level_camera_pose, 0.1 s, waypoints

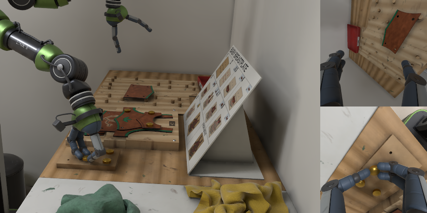R -168 464 872, 0 100 0, -70 0 72, 13, tips 0 -15 128, 12 15 130, -12 15 130. L -97 257 1527, 58 81 11, -79 59 -15, 126, tips 0 75 145, 12 -74 147, -12 -74 147. Base. Camera 453, 1 33 94, 100 -4 0
R458616468500600500430500572013t500500500i500500500m500500500 L476564632558581511421559485126t500500500i500500500m500500500 B500500500

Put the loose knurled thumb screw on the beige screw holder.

R458616468500600500430500572017t500498500i500502500m500502500
